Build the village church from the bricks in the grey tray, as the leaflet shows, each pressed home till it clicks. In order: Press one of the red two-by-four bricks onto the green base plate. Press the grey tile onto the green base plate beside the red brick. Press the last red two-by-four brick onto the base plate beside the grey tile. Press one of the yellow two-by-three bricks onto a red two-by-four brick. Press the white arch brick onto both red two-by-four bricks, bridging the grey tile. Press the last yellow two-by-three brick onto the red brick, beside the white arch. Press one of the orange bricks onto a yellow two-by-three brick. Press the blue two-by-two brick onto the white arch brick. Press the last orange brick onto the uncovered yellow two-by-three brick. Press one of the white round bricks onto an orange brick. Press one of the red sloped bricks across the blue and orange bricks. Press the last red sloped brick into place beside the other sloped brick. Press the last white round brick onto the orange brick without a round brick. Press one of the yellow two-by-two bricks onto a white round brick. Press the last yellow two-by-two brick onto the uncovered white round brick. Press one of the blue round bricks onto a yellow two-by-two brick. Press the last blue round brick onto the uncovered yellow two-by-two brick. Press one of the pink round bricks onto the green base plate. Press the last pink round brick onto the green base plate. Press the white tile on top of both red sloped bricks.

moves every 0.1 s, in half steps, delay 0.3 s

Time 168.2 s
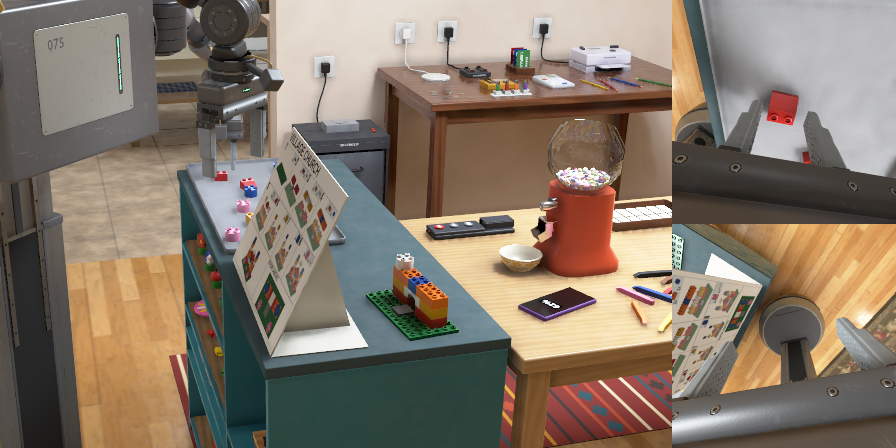C520 R464608604500600500449500414110e412505580 L432690847500600500600500509047e402580810

hold
L500500500500500500460
L500500500500500500460
L500500500500500500460
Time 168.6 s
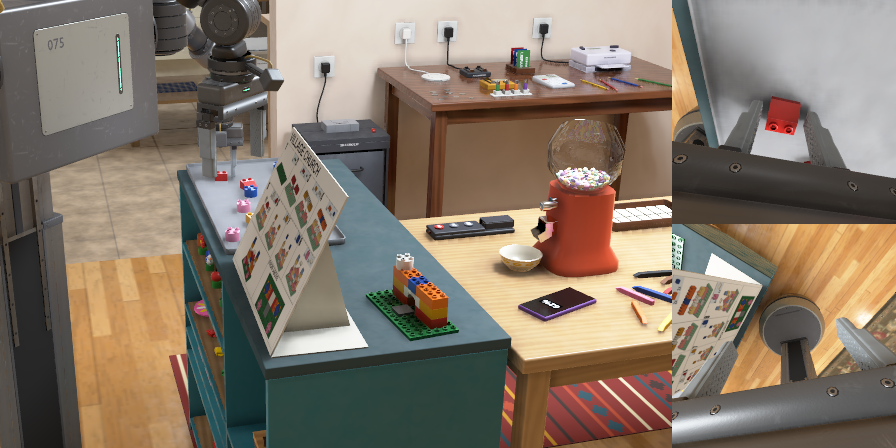C520 R464608604500600500449500414110e412505580 L432693847500600500600500509047e403582810

L499498499500500500467
hold
hold
L500500500
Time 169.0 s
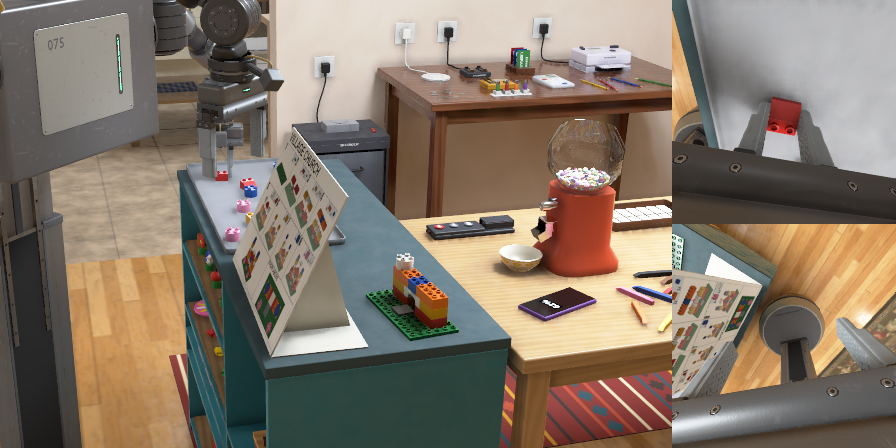C520 R464608604500600500449500414110e412505580 L432693847500600500600500509030e403582810

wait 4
L500480500
L501460499
L504450493
L509452483
L522460465
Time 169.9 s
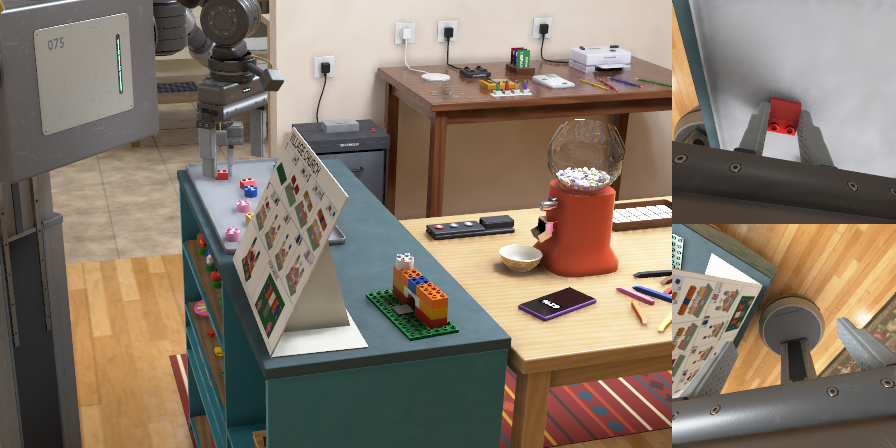C520 R464608604500600500449500414110e412505580 L432690847500600500600500509030e402579810

L537468449500498500500
L555476427500496500500
L563482410500494500500
L572486399e513502502
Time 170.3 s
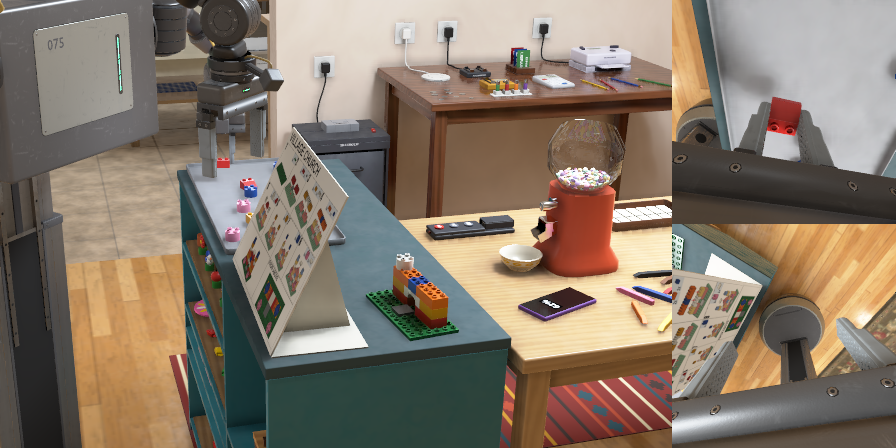C520 R464608604500600500449500414110e412505580 L436682841500600500600500510030e400572810

L572490396497496500500
L574492397497496500500
L574492397500494500500
L574492397500494500500
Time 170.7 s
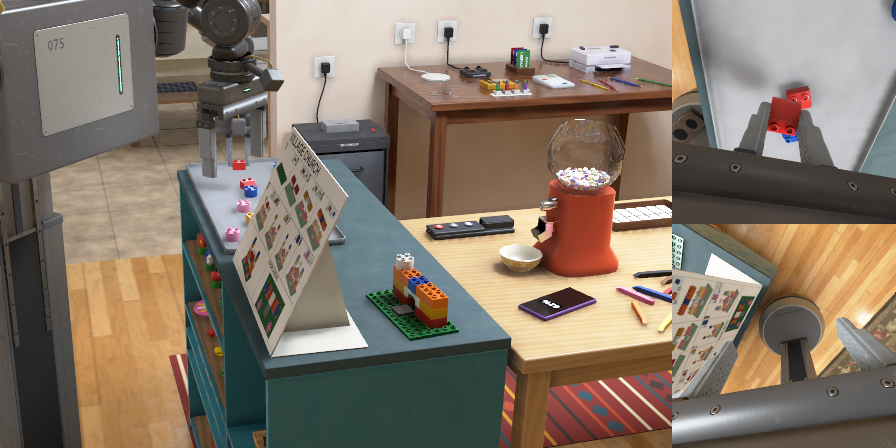C520 R464608604500600500449500414110e411506580 L448679823500600501599500513030e402571810

L575492393e568514508
L574492395499496501500e576522505
L574494395500496500500
L572494396500494500500
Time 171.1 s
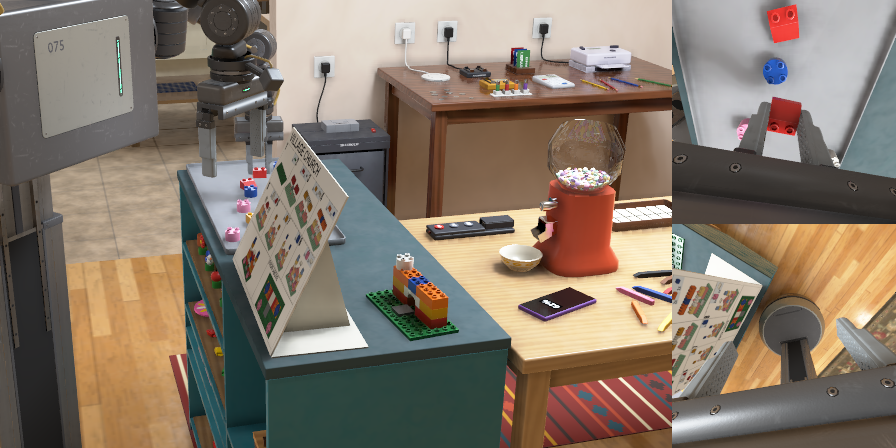C520 R464608604500600500449500414110e411505580 L462678804500600500599500516030e413572811

L574492395
L575492393500494500500
L572492393e621514477
L570492393499494501500e621514468
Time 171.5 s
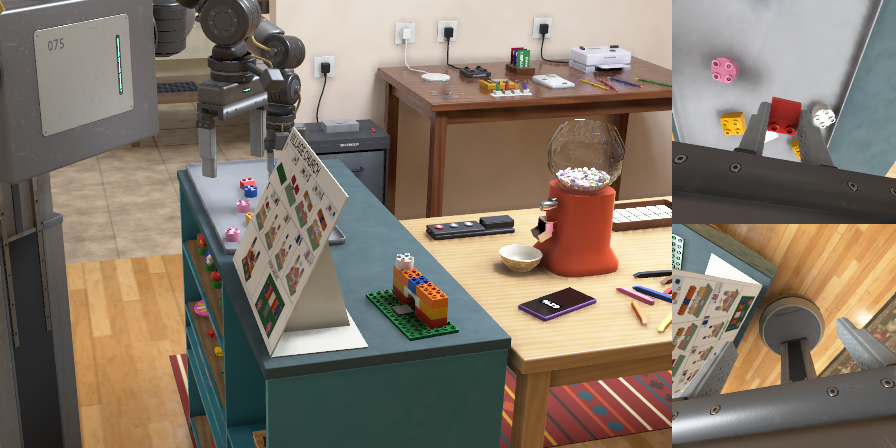C520 R464608604500600500449500414110e412505580 L476676785500600500598500520030e431575811

L570492393e620516458
L570492393497494500500
L568492392
L567490390500494500500
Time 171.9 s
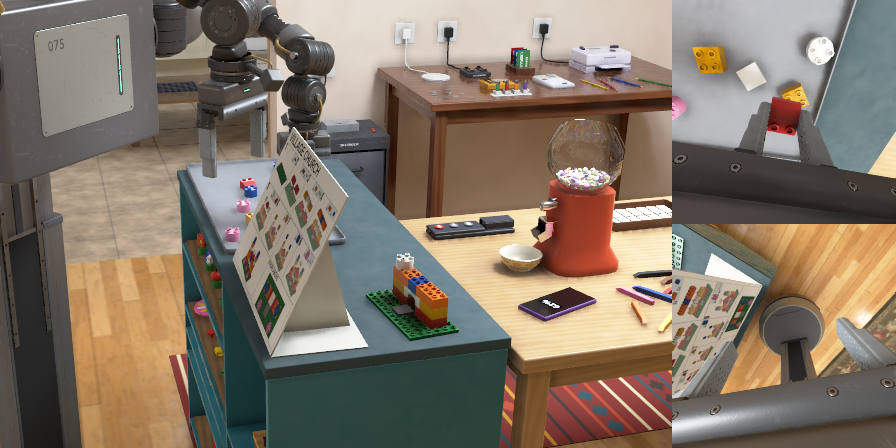C520 R464608604500600500449500414110e412505580 L489675765500600500597500523030e454578805

L567490390
L566490389500494500500
L564490390
L563490389500494500500
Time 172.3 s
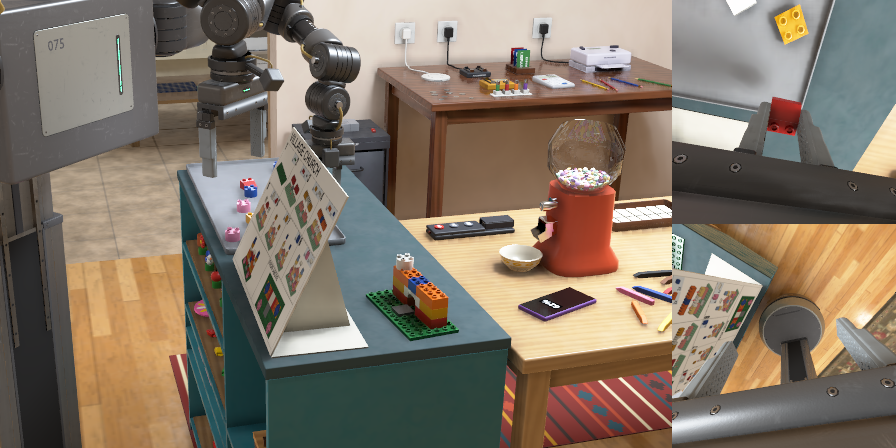C520 R464608604500600500449500414110e412505580 L502673744500600500597500526030e476579793

L563488386e588492401
L559490384501494499500e582492392
L557488386500496497500e572490393
L553488384499494499500
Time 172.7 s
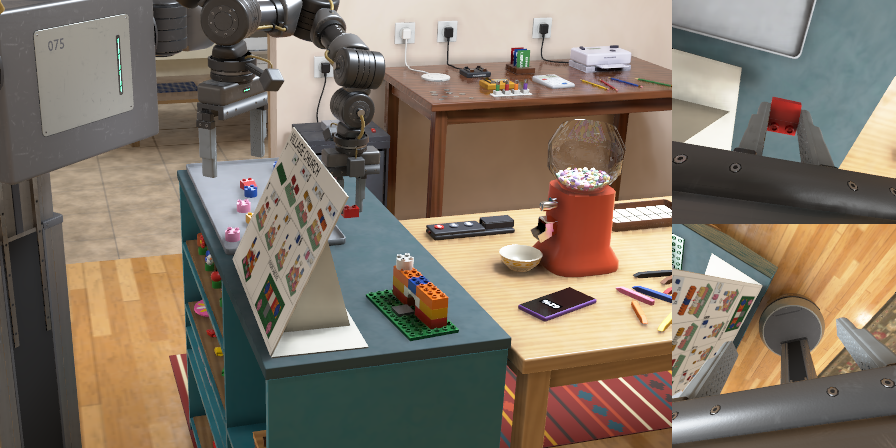C520 R464608604500600500449500414110e412505580 L513672724499600500596501529030e494579776

L551486386
L550488384500496500500
L550490384500496500500e543480380
L547492390500494500500e535476382
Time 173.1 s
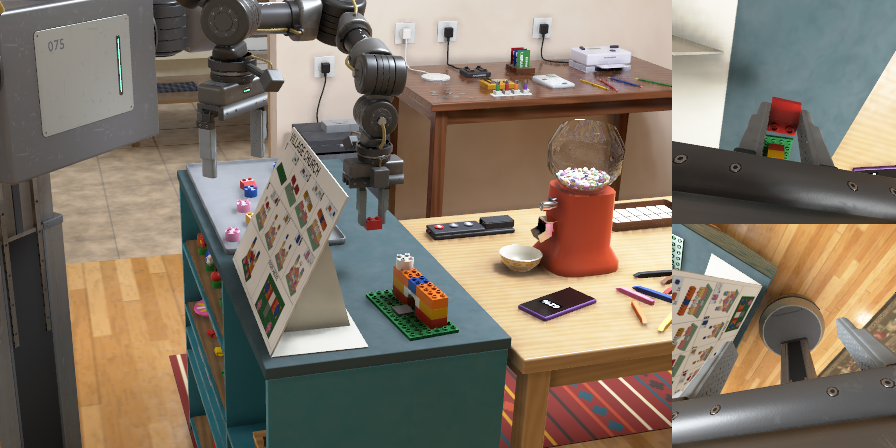C520 R464608604500600500449500414110e412505580 L523669702500600500595500532030e506578756

L544492398
L537496413500496497500
L532500426
L526504440499498499500
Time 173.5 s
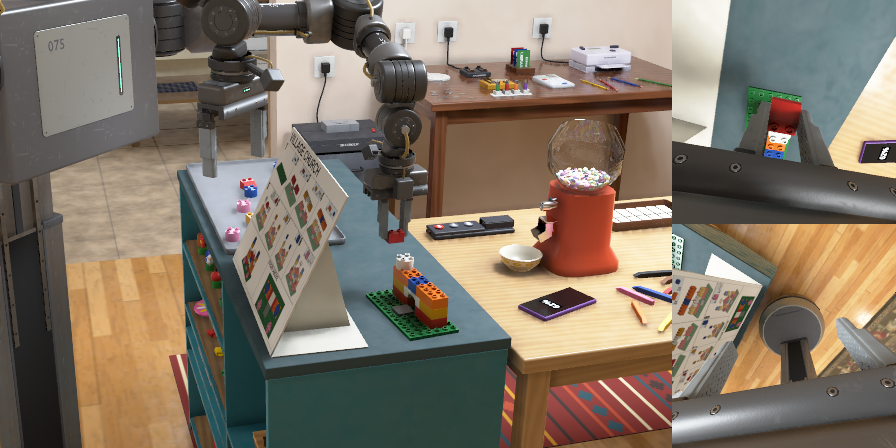C520 R465608603500600500449500414110e412505580 L532668682499600500594501535030e513575734

L520506451500498500500
L514510465500498500500
L512512475
L508518485
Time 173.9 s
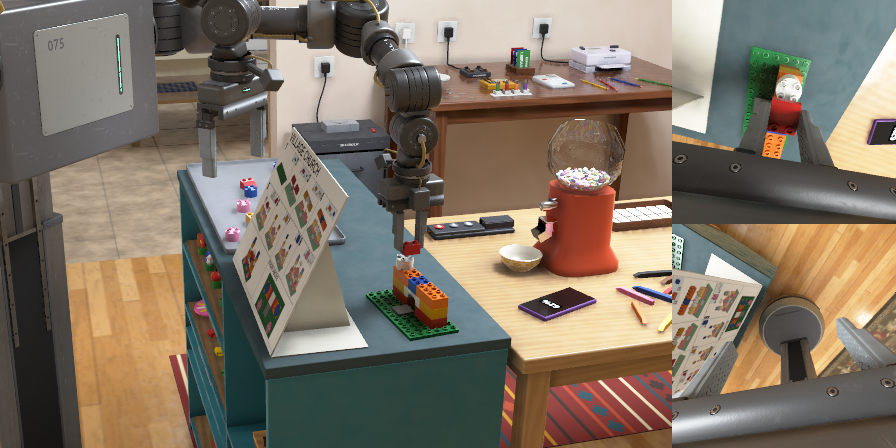C520 R464608604500600500449500414110e412505580 L537668669500600500593500536030e514576720

L504522493
L500526497
L500524500
L500516500
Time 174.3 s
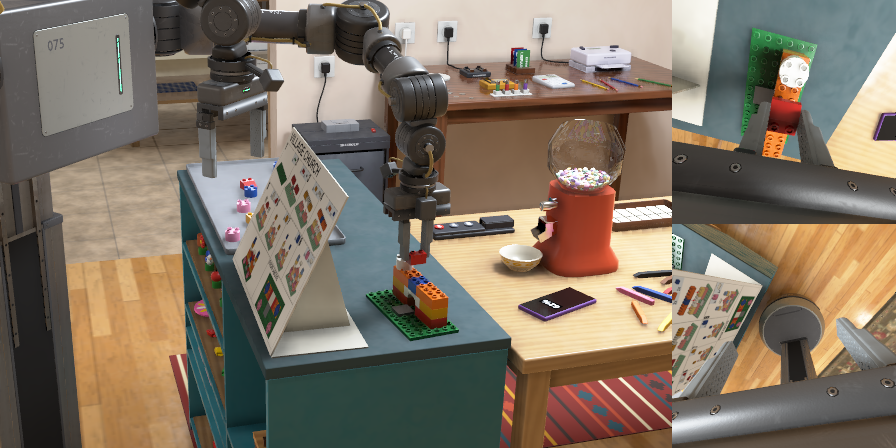C520 R464608604500600500449500414110e412505580 L539671666500600500593500537030e514578715

hold
hold
hold
L501502499
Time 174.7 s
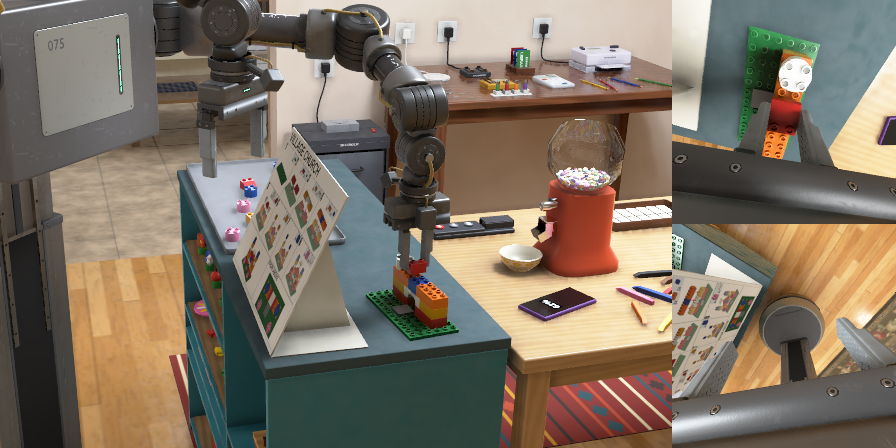C520 R464608604500600500449500414110e412505580 L539675666500600500593500537030e514580715

L503506497
L503508494
L502508496
L502506496
L501506499
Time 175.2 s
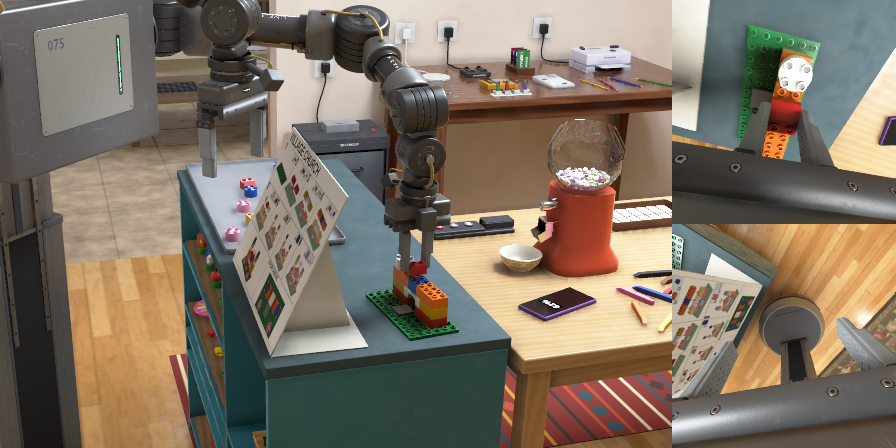C520 R464608604500600500449500414110e412505580 L539676665500600500593500537030e514581714

L501510499
L500514500
L500522500
L500526500
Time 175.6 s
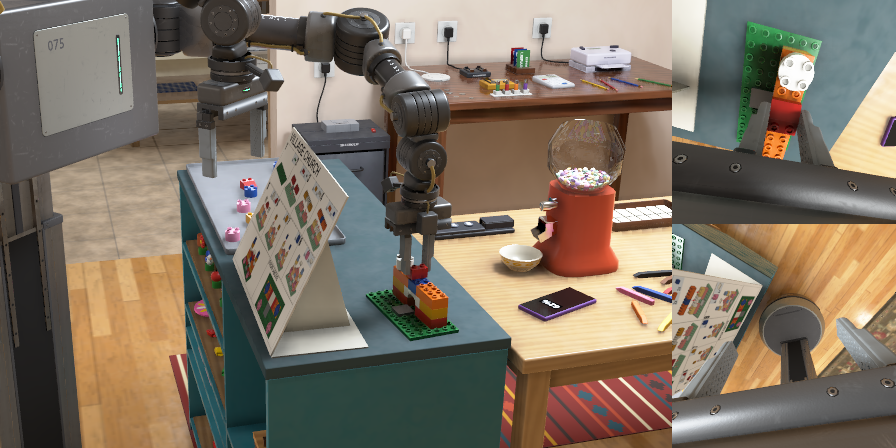C520 R464608604500600500449500414110e412505580 L540677665500600500593500537030e514582713

L500528500
hold
hold
L500508500
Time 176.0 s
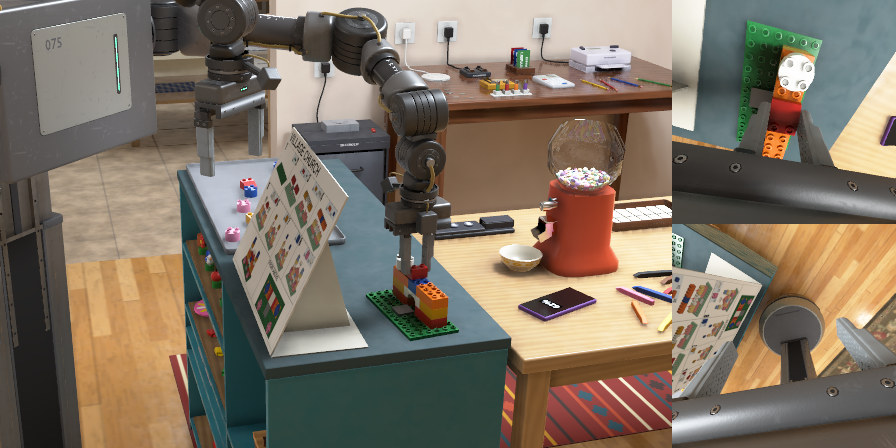C520 R464608604500600500449500414110e412505580 L540677665501600499593500537030e514582714

L499490501
L499486501
hold
L499496499
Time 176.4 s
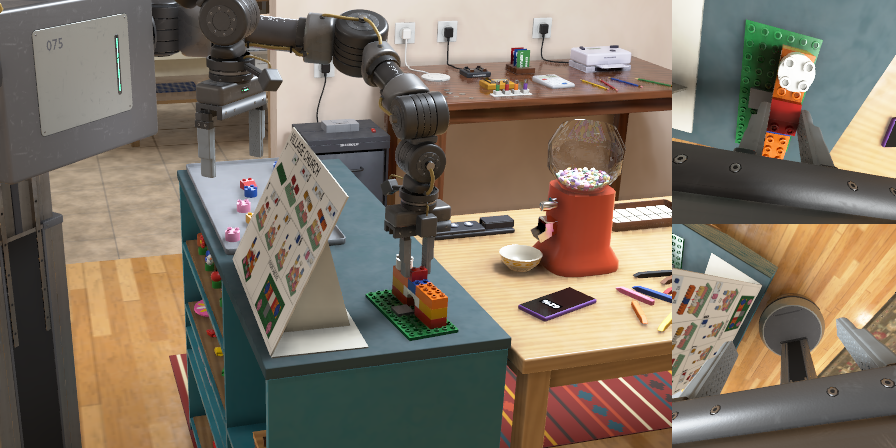C520 R464608604500600500449500414110e412505580 L540678665501600500593499537030e514582713

L499502499
R500500500 L500510500
L501516501
L501518501
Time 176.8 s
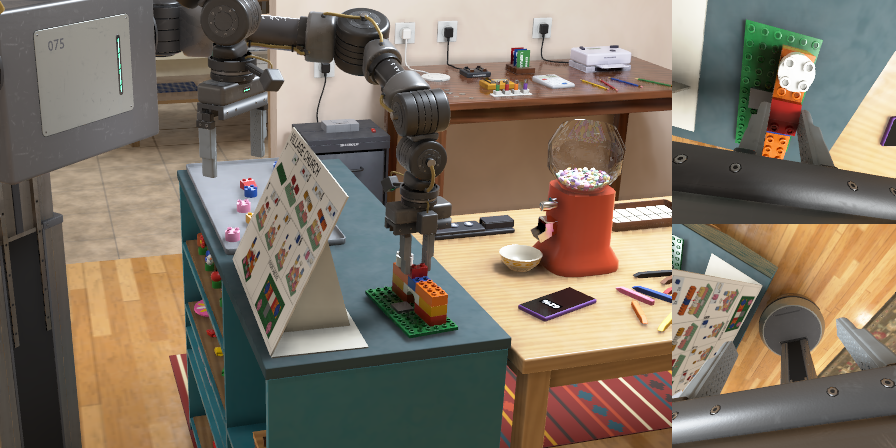C520 R464608604500600500449500414110e412505580 L540677665500600500593500537030e514582713

L500518500
hold
hold
R504502499
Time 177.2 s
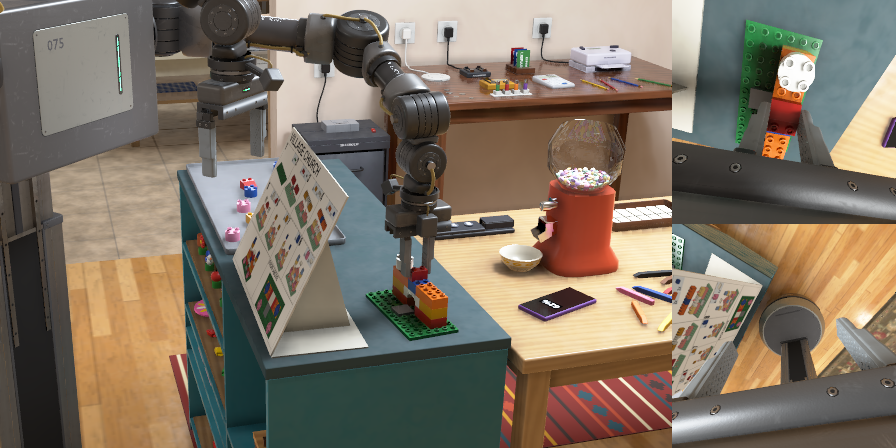C520 R464608604500600500449500414110e412505580 L540678665501600500593499537030e514583713

L499520501
hold
L499514501
L499504501
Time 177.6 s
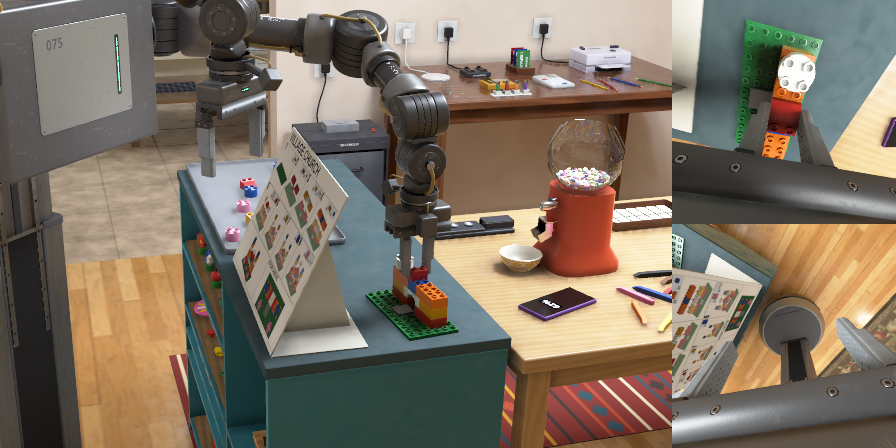C520 R464608604500600500449500414110e412505580 L540678665501600500593499537030e514583713

L499500501501500501514e502490496
hold
hold
hold
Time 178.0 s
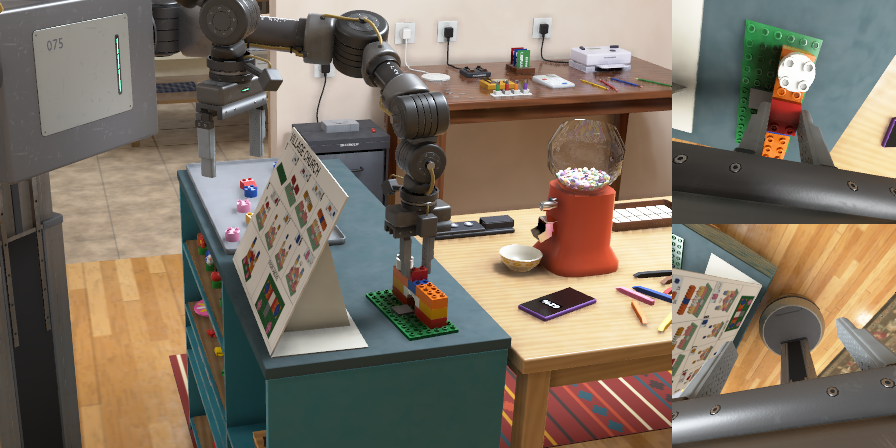C520 R464608604500600500449500414110e412505580 L540678665501600500593500537030e514582713

L500498500
hold
L500488500
L500470500
L497450503
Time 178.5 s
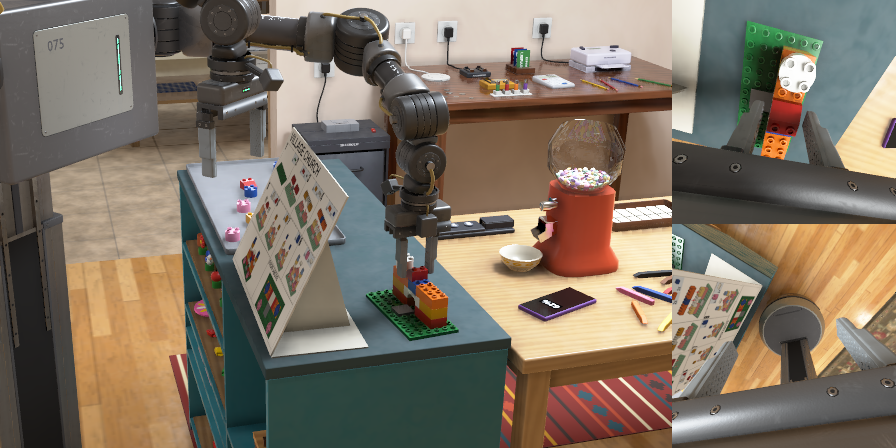C520 R464608603500600500449500414110e412505580 L540678665500600500593500537044e514582713

L493440513
L482442531e501456545
L472454552499498501500e497454564
L460468574e493460586
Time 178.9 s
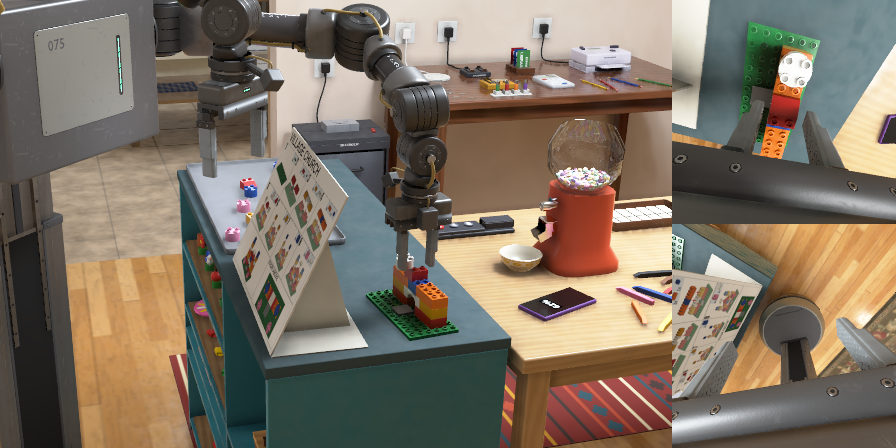C520 R464608603500600500449500414110e412505580 L540672665500600500593500537044e514577715

L449482595500496500500
L442494607500496500500
L437504611501494501500
L437508611
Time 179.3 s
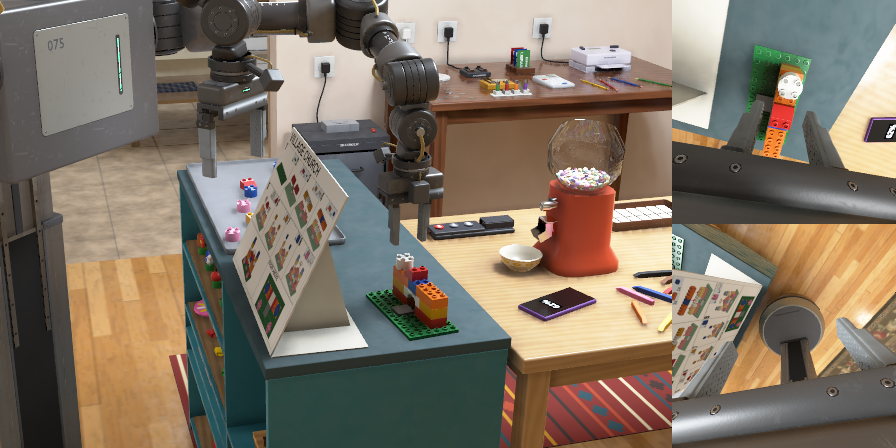C520 R464608603500600500449500414110e412505580 L534664675500600500593500538044e513570730

L437512611501496501500
L439512613500496500500
L439512610500496500500
L437512611500496500500
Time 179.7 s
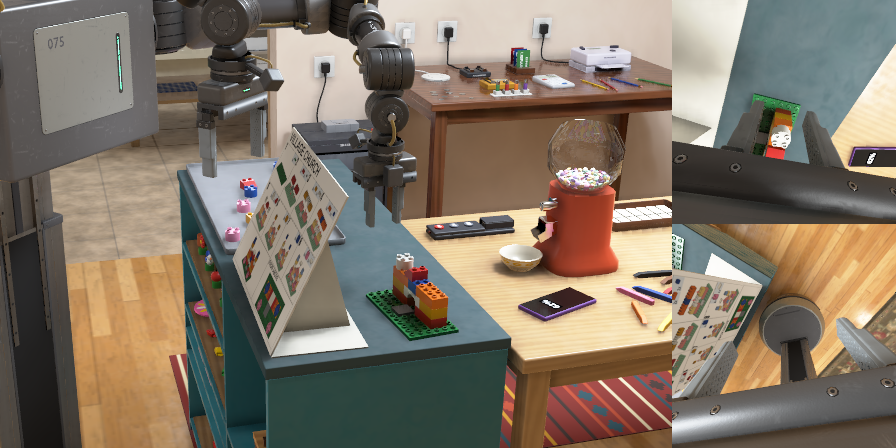C520 R464608604500600500449500414110e412505580 L523664696500600500591500540044e507571752

L437512611501496501500
L437512611501496501500
L437512611500496503500
L439512610499496501500
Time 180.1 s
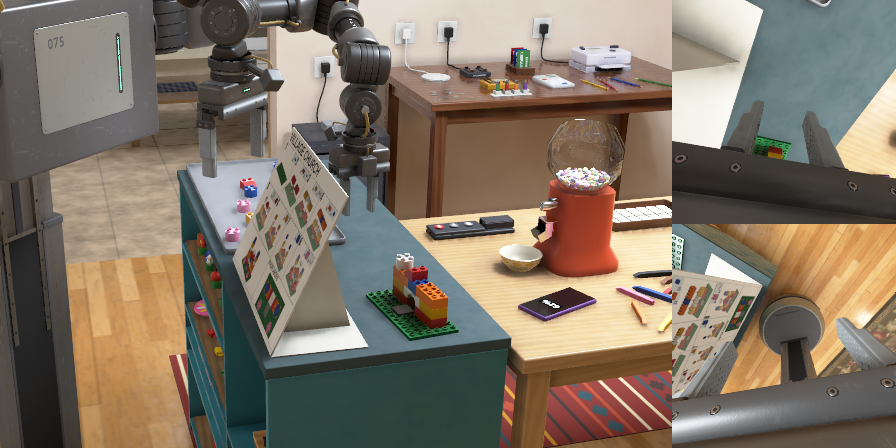C520 R464608604500600500449500414110e412505580 L512667717501600500590499543044e496574773

L440510611500496500500
L437510611500496500500e380518586
L437512611500496500500e375516577
L436512610500496500500e372510566
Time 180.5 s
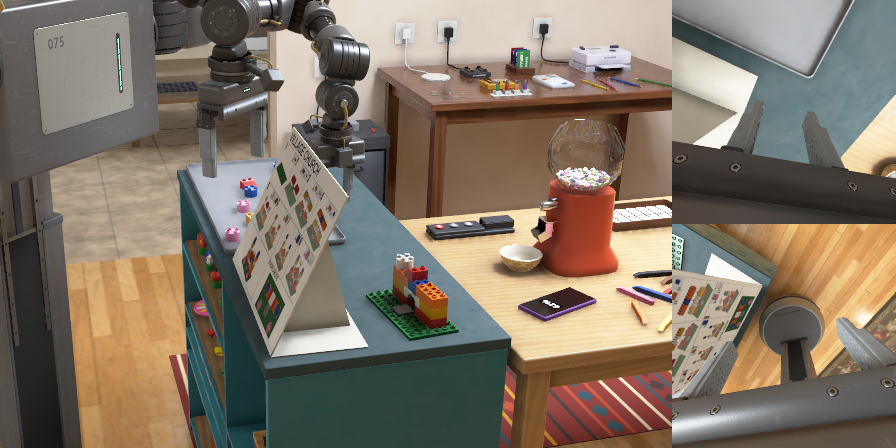C520 R464608604500600500449500414110e412505580 L500669737500600499589500545044e477577792

L439512610e378488554
L437512611501496501500e384476543
L439510613503496500500e383474536
L440510611501494499500e379486529
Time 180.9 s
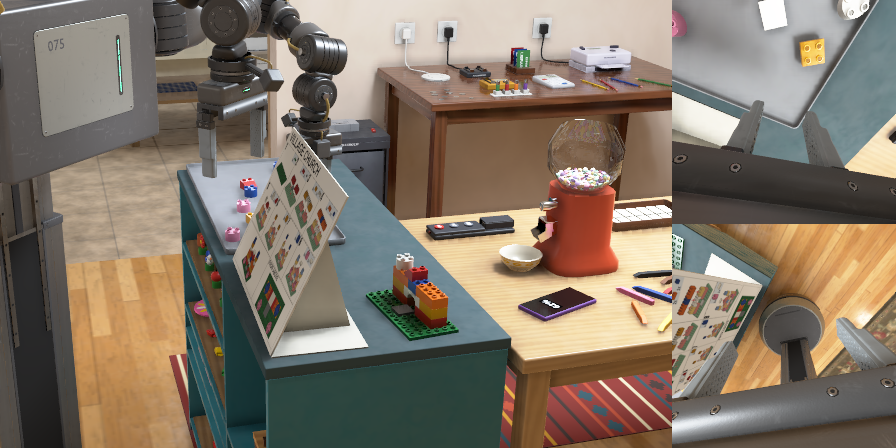C520 R464608604500600500449500414110e412505580 L489671758500600499588500547044e453579805

L439510610
L437512611500496500500
L437510611500496500500
L437512611500496500500e408490502
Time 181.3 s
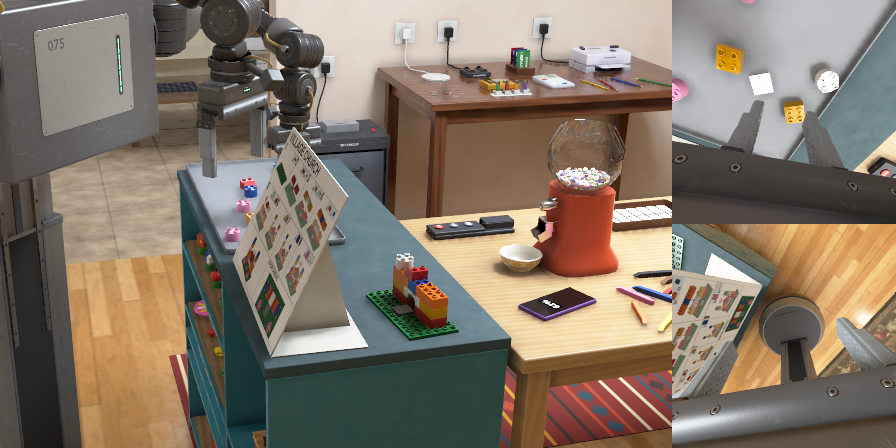C520 R464608604500600500449500414110e412505580 L478673779500600500587500550044e431575811

L437512611500496500500e421494498
L440512609500496500500e438498495
L440514606e446496496
L448516596501496499500
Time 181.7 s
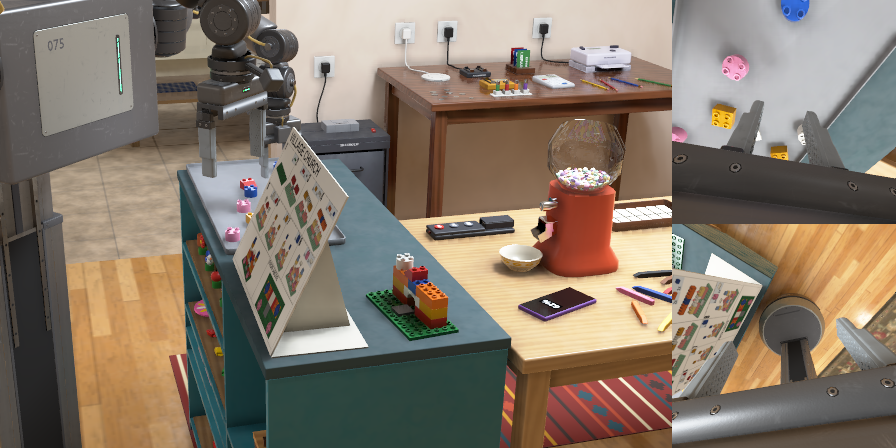C520 R464608604500600500449500414110e412505580 L466675800500600500586500552044e414573811

L454518582501496499500
L466520565
L472520549501498501500
L482522533501498501500
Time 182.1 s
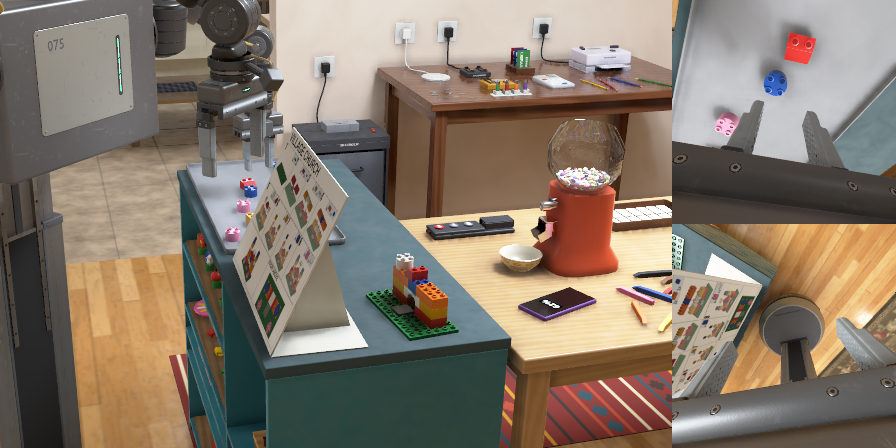C520 R464608604500600500449500414110e412505580 L456678819500600499584500554044e406573811

L489520521
L495516510
L497508503
hold
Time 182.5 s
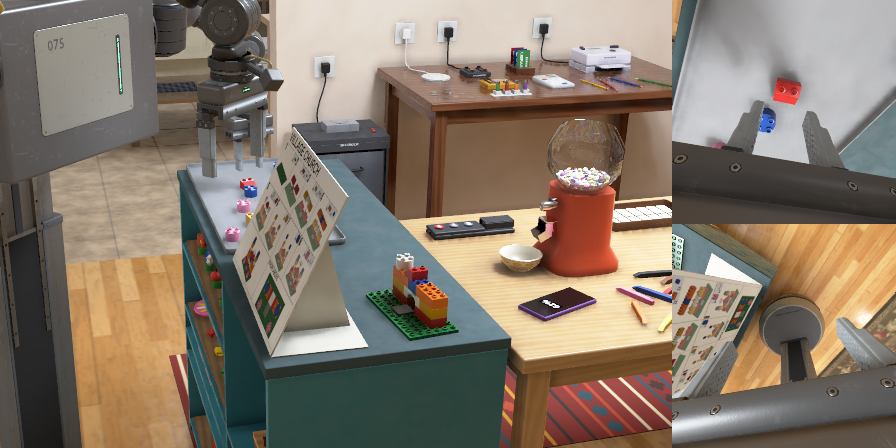C520 R464608604500600500449500414110e412505580 L451682828500600500584500555044e406575811

hold
hold
hold
L500512500
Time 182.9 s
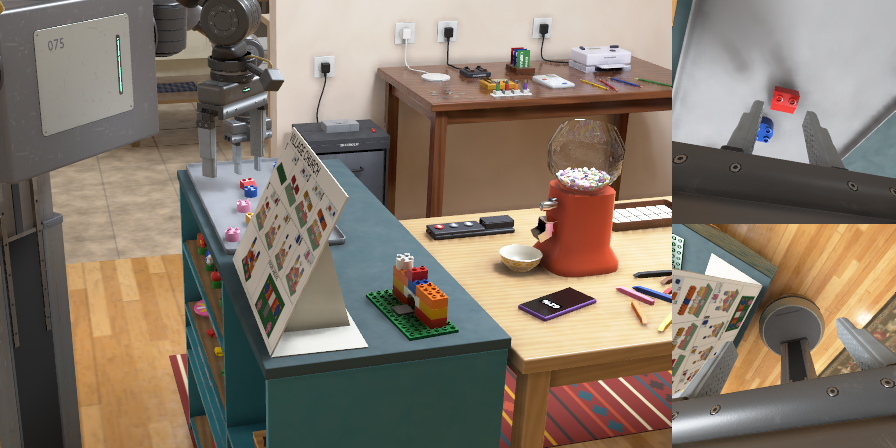C520 R464608604500600500449500414110e412505580 L450684829500600500584500555044e406575811

L500524500
L501534499
L501536499
L501534499
L500526500
